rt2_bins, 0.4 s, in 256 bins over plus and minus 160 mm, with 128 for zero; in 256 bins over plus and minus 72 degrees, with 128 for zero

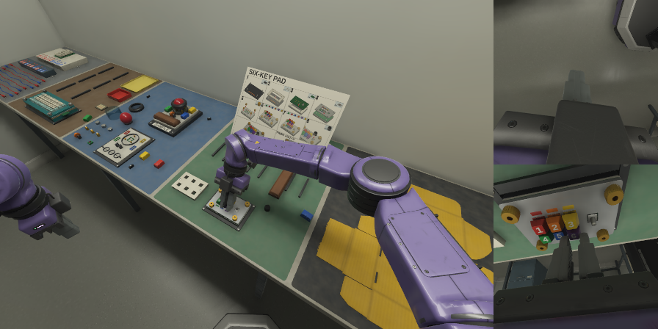R 470 74 54, -37 21 -90, -50 -87 0, 14. L 331 440 151, 0 0 -100, -77 -64 0, 0. Base. Camera 129 2 638, 66 1 -75, 2 -100 0

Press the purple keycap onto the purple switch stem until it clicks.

0 128 128 127 128 128 128 228 128 128 128 128 128 128 255 128 128 128
